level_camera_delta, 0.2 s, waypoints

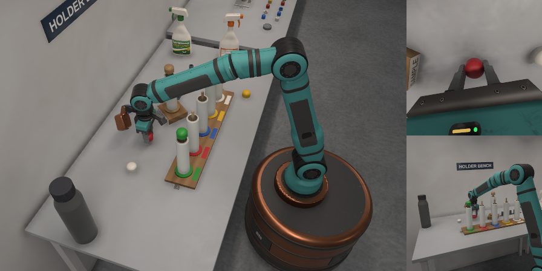R -224 1106 988, 0 100 0, -25 0 -97, 39. Base. Camera 1145, 1 74 67, 100 -1 0

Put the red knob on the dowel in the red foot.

R551408487500502500490 B500500500
